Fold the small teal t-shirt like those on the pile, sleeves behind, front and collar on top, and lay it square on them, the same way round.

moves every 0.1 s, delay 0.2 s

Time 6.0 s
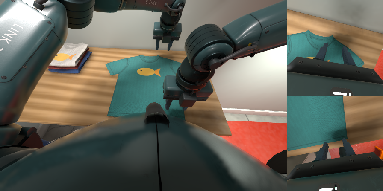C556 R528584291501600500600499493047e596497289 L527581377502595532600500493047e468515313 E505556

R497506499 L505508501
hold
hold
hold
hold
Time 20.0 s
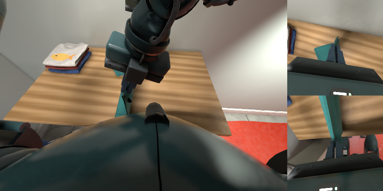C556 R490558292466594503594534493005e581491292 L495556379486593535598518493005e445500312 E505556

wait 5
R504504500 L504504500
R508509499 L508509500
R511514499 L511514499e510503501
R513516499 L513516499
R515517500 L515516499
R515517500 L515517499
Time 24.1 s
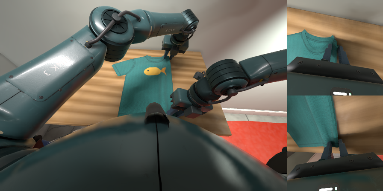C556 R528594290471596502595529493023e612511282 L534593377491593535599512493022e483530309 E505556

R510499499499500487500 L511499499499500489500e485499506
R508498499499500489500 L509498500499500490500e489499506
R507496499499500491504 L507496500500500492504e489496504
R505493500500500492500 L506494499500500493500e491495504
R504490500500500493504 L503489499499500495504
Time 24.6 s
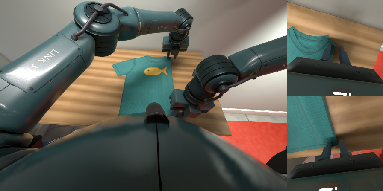C556 R533594289492600500599508493029e605505287 L539592376510594533599492493030e475529313 E505556

R504484503 L495483498
R505478506500500499505e507488487 L487477497499500500505
R507473510501500500500e511487483 L480471494498501502500
R507469514502500500500 L474468492497501503500
R506473516502500500500 L471473491496500502500
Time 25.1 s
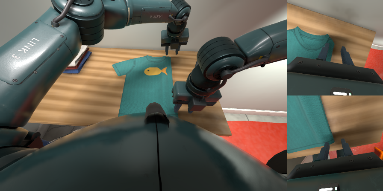C556 R536585291500600501600500493039e603499285 L537583375515594532599487493039e468523315 E505556

R505479517502500500503 L469480490496500502503
R504483518502500499500 L467485488497500503500
R503485519502500500500 L466487487497500503500
R502486520502500500500 L465488486496500502500
R503487520502500499500e498496498 L464489484496500502500
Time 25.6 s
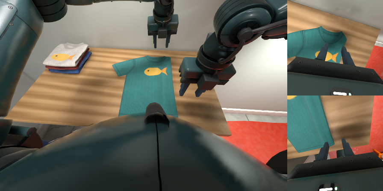C556 R539573301500600505600500493042e607496278 L520571369510596527599491493042e452511316 E505556

R502488520502500500500e497495498 L463491483497500503500
R502489521503500500503 L462492482497500503503
R502491522 L461492480497500502500
R501492522502500500500 L459494479496500503500
R501493523502500500500 L458495478496501503500
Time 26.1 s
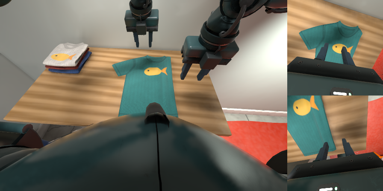C556 R540566312501600509600500493045e607494277 L499565360506598521600495493045e432504313 E505556

R501495524502500499500 L457496477497501503500e462494482
R500496522502500499500 L459497478497500502500e465495481
R499497519502500500500 L465498481497499502500
R499499515 L473499485
R500500511501500500500 L481500490498500501500
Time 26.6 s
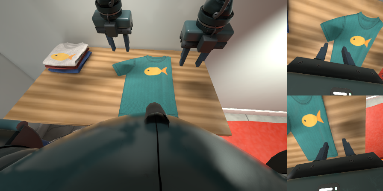C556 R541562325501599512600499493045e604495281 L476562348503599516600499493045e411501304 E505556

R500500505501500500500 L490500495
hold
R500500500
hold
R499500502 L501501498
R491501511501500500500 L503501489
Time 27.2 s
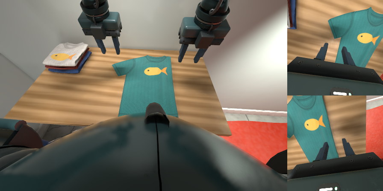C556 R541562329501599514600500493045e602495282 L469562344501599514600500493045e403502300 E505556

R482502523502500500500e480497515 L505501478498500500500
R475504533503500500500 L508504469497500500500
R471506539504500500500 L511508463497500500500
R469509540505500500500 L513511461497500500500e503496499
R469512538505500500500 L513512461496500500500e507495501
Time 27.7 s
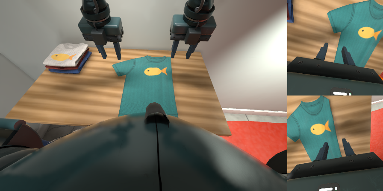C556 R534564338501599516600500493045e594496289 L471564335501599511600500493045e402501299 E505556

R469514536504500500500 L514514462496500501500
R470515534504500500500 L515516465497500500500
R471517532505500500500 L516518466497500500500
R472519530505500500500 L516519467497500500500
R473524528504500500500 L517523468497500500500e523500513
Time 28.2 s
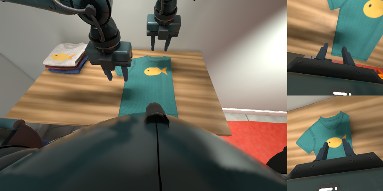C556 R517570359502597524600500493045e574502301 L479571314500600506600500493045e406500301 E505556

R474528526504500500500 L518527470e528501514
R477530522504501500500 L518529474498501499500e530505515
R481529518504501500500 L515528477
R485523513503500500500 L512521484499500500500
R490516508502500500500 L508515489499500500500
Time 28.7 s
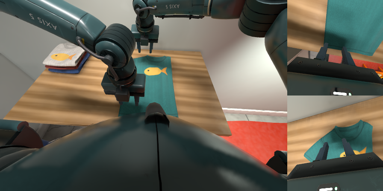C556 R502583374503595531600500493045e554515307 L489585297500600501600500493045e421501308 E505556

R495508505 L505508495
R499503502501500500500
hold
hold
R500502500 L500501500
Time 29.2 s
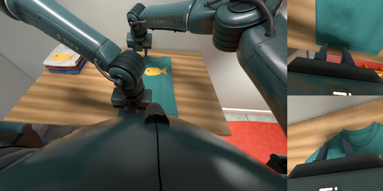C556 R497591378503594534600500493045e547522308 L493592292500600500600500492045e429504312 E505556

R500504499 L500504501
R500507499 L500506501
R500508500 L500506501
R499508500 L501507502
R499507500 L501507502
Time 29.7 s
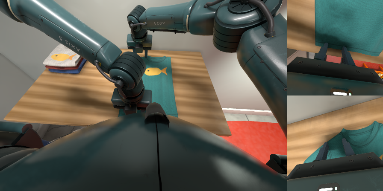C556 R498593378503594534600500492045e548523308 L493594292500600500600500492045e429505313 E505556

R500506500 L501505501
R500504500 L500503500500500500497
hold
R500501500 L500501500500500500490
hold
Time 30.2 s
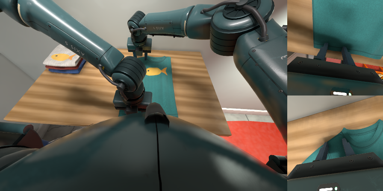C556 R497596378503594534600500493045e547525308 L493596293500600500600500492045e430506313 E505556

L500501501500500500509
hold
L500501500
hold
hold
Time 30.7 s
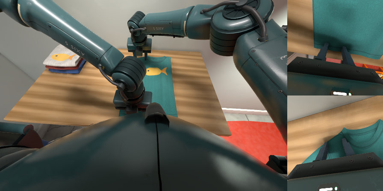C556 R497596378503594534600500493045e547525308 L493596293500600500600500492044e430506314 E505556

R501501500500500500492 L501501500500500500496
R502501500500500500490 L502501500500500500490
R503501500 L503501500
R503501500500500500492 L502501499499500500493
R503501500 L503501499
R502501500500500500496 L503501500500500500496
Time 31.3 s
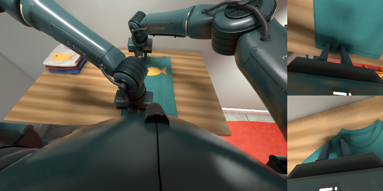C556 R498596378503594534600500493031e548525309 L494596293500600500600500493030e431506314 E505556

R503501500 L503501500
R503501500500500500495 L502501500500500500494
R503501500 L503501500
R503501500500500500494 L503501500500500500495
R503501501 L503501500
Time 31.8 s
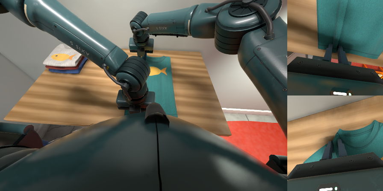C556 R500596378503594534600500493019e549524309 L495596293500600500600500493018e432507314 E505556

R503501501500500500494 L503501500500500500493
R503501500500500500494 L503501499500500500493
R503501500 L503501499
R503501500 L503501500
hold
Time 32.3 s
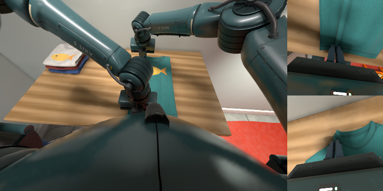C556 R501596378503594534600500493005e551524309 L497596293500600500600500493005e434507314 E505556

hold
hold
R503496500 L502496499500500499500
R505489500 L504489499500500498500
R507482500500500499500 L507483500500500497500
R508479499500500498500 L509480500499500496500e494491495
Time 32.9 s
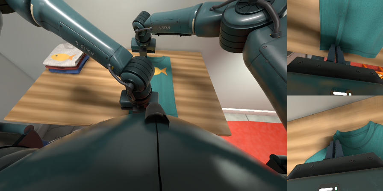C556 R502596377503594534600500493005e552523309 L498596292501600500600499493005e434507314 E505556

R511479500499500497500e504484497 L511480499499500496500e496490495
R512480500499500497500 L512480499500500495500
R513480500500500497500 L513481499500500495500
R514481499500500497500 L514481499500500495500
R515482499500500497500 L516482499500500494500
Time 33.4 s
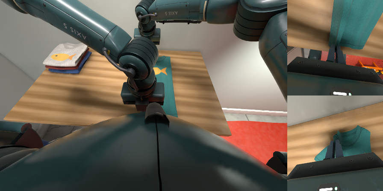C556 R508585377507594534600496493005e555516307 L503585292508600499599492493005e432502312 E505556

R516482500500500498500 L516482499499500494500
R516483500499500497500 L516483499499500494500
R516482500500500497500 L516483499499500493500
R516483499500500497500 L516483499499500493500
R517483499500500497500 L517483499500500493500
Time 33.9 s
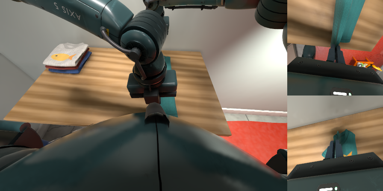C556 R516575377512594533599490492005e560509305 L512575291519598499598481493005e431500311 E505556

R517484499499500497500 L518484499500500493500e503495498
R518484499500500497500 L518485499499500493500e504495498
R519485499500500498500 L518485498499500494500e505497499
R519486499500500498500 L518486498500500494500
R517488499500500497500 L518488499500500494500
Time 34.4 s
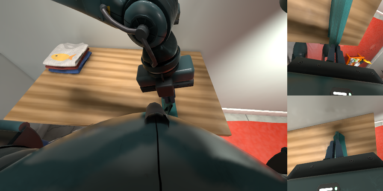C556 R526565376517593533599485493005e566504303 L521565291532595497595468493005e432498310 E505556

R516490499500500497500 L516491499500500495500
R512494499499500497500 L512493499499500496500
R509496500 L509496499499500497500
R504498500500500499500 L504498500500500498500
R501499500
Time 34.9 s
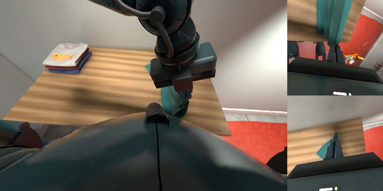C556 R535559376521592533598480493005e570500301 L530559290541591497591459494005e435498311 E505556

hold
hold
R500500500
hold
L500500500
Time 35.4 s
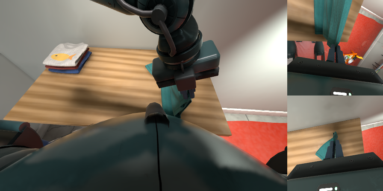C556 R536558376522592533598479493005e571500300 L531559290542591497590458494005e436498311 E505556

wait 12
R495501500 L495501500
R489502501 L489502501
R484504501 L484504501
R481507501 L482506501
R482510501 L482510501
R483512501 L483512501
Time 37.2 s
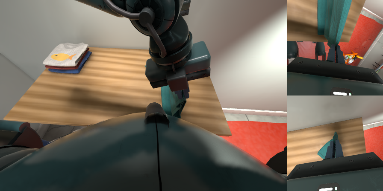C556 R531559376522592533598479493005e568501301 L527559291542590497590457494005e432499310 E505556

R485514501 L485513501
R487515501 L487515500e489504499
R489516501 L489517500500500501500
R490518501 L490517500
R490519501 L490518501500500501500
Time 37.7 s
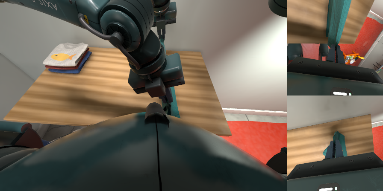C556 R522566377522592533598479493005e560505304 L518566291542590497590457494005e423503310 E505556

R490518501 L490519501
R490518501 L490518500500500501500
R490518501 L490517500500500502500
R490518500 L490517501
R490518500 L489517501500500501500
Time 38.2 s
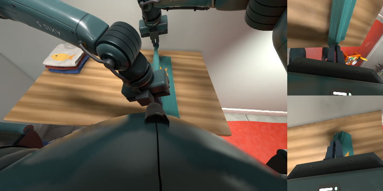C556 R517577377522592533598479493005e555511306 L513577291541591497591459494005e420507311 E505556

R489517501 L488517500e493506499
R487516501 L487516500500500501500
R486515501 L487515501500500502500
R486515501 L486514501
R488513501 L487513501500500502500
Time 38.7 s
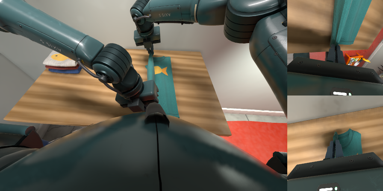C556 R511586378522592533598479493005e549518307 L506586292539592497592461494005e416511311 E505556

R490511500 L489511501500500503500
R492509500 L492509501
R495506500 L495506500500500502500
R497503501 L498503500
hold
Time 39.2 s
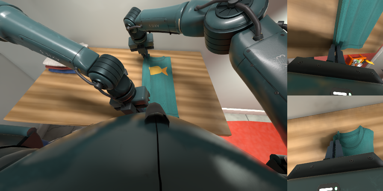C556 R504593378522592533598479493005e542524307 L500593293535594497593465494005e412515310 E505556

L500500500
hold
hold
R499500500500500499500 L498500500500500499500
R497500500 L496500500
R495501501499500498500 L496500500500500498500
